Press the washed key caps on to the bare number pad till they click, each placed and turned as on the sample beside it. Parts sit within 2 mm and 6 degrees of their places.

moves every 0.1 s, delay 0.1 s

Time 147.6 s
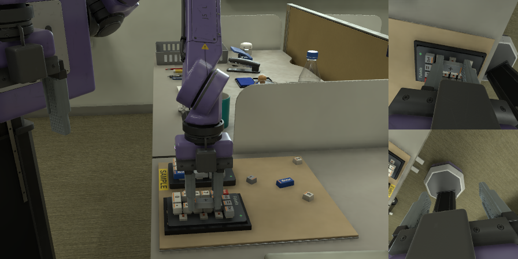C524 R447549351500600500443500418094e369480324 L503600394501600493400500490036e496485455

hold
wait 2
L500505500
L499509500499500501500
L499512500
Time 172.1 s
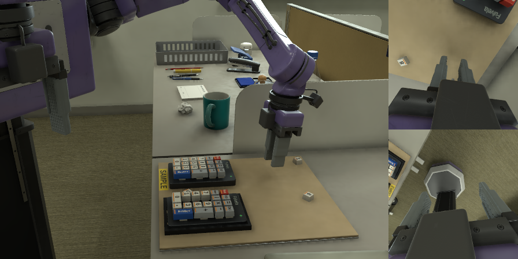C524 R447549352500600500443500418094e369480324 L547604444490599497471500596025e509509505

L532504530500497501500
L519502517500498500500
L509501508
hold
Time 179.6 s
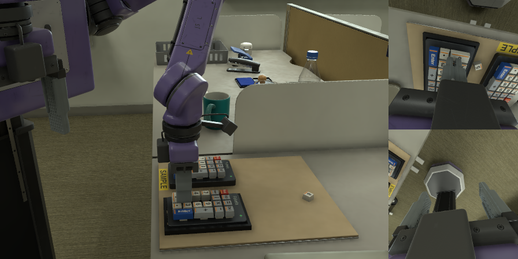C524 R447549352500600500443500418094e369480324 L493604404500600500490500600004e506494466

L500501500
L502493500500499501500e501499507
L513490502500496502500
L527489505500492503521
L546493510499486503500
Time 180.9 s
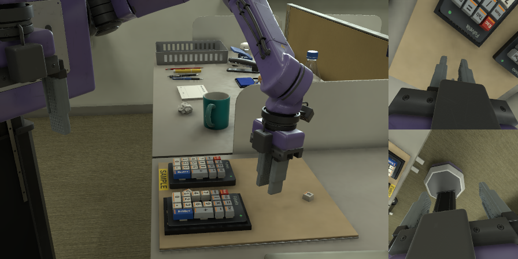C524 R447549352500600500443500418094e369480324 L541603413491599495444499583025e513508480

L543506508499487501500
L525504504499492500500
hold
hold
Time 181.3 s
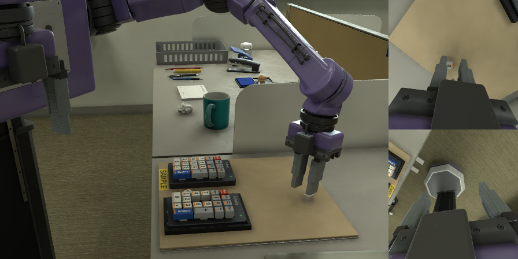C524 R447549351500600500443500418094e369480324 L555605415490599492432499574025e513512478

hold
hold
hold
L500506499
L499512498500499500500
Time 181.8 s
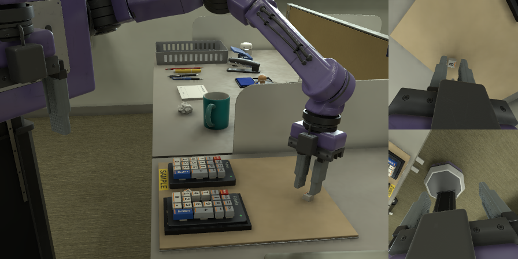C524 R447549351500600500443500418094e369480324 L555606415491599492432500573025e513512478

L499514498
L500510499
L500505500
L500502500500500499497
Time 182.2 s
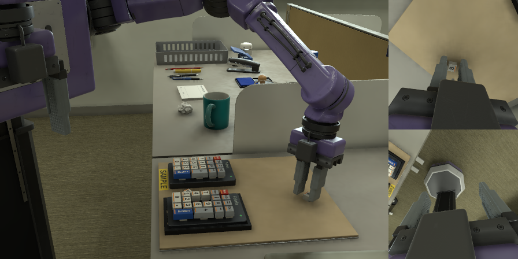C524 R447549351500600500443500418094e369480324 L555609415491599492431500573025e514515476

L500500500500500499496
hold
L500500500500500500497
hold
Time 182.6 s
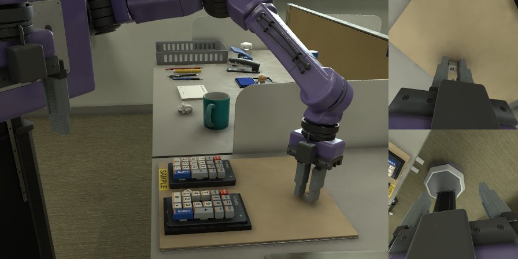C524 R447549351500600500443500418094e369480324 L555610415492599492431500573018e514514476

L499500500500500500497
hold
hold
L500498500
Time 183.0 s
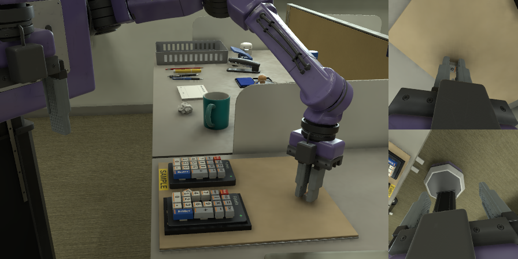C524 R447549351500600500443500418094e369480324 L555610415492599492431500573016e514514476

L500488500
L499478500
L494471499500497500500
L487472497500493500500
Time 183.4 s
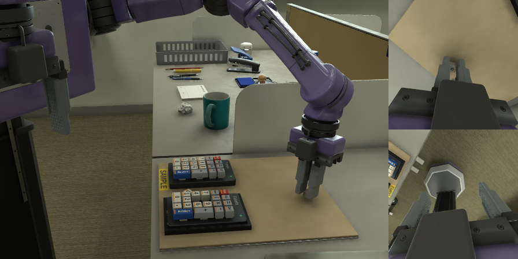C524 R447549351500600500443500418094e369480324 L555605415492599492431500573016e513511478

L475479494500487501500e495478510
L465486491500482501500e494477508
L454493488500477501500e492474504
L447497486500473500500e490471498
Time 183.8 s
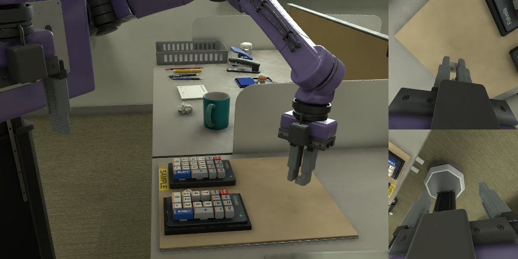C524 R447549351500600500443500418094e369480324 L547599412493599490421500561016e511503481

L441499484500470500500
L438500484500468500500
L438500484500468501500
L440500485500469501500
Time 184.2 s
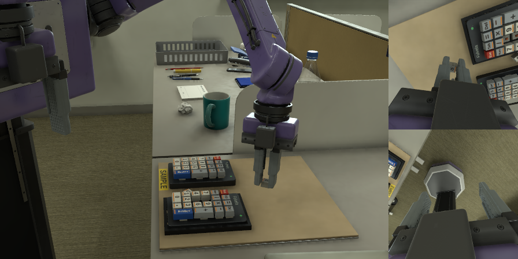C524 R447549351500600500443500418094e369480324 L527598407497599488405501531016e506491476

L445500487500472501500
L452501489500475500500
L464501492500481501500
L475502494500486501500
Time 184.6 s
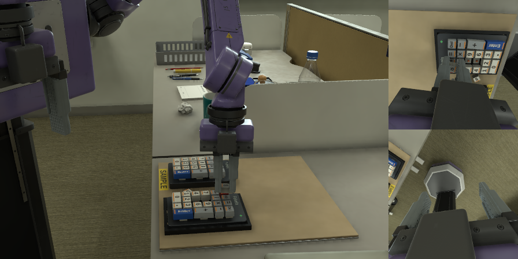C524 R447549351500600500443500418094e369480324 L509598403501599488400501499016e497481464

L486501497
hold
hold
L500500500500500500500
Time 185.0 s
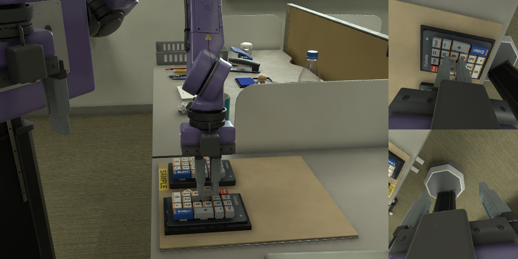C524 R447549351500600500443500418094e369480324 L504599402501599488401500490016e495479462

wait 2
L500504500
L499508501
L499511501e503506496
L500510501e503506496
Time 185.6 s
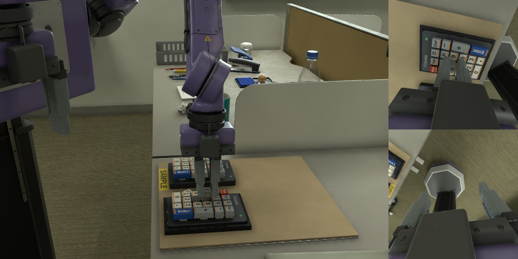C524 R447549351500600500443500418094e369480324 L504600402501599488401500490016e495480461

L500508500e503505497
L500505500e501503497
L500503500e501502498
L500502500500500500506
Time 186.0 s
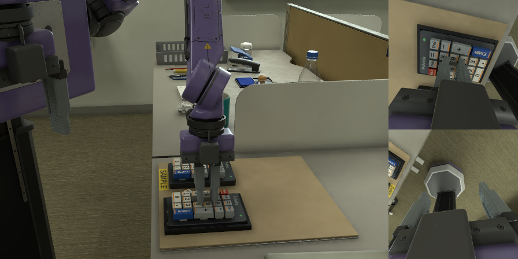C524 R447549351500600500443500418094e369480324 L504603402501599488401500490016e496482460

hold
L500500500
hold
L500500500501500500500
L500499502507500500500
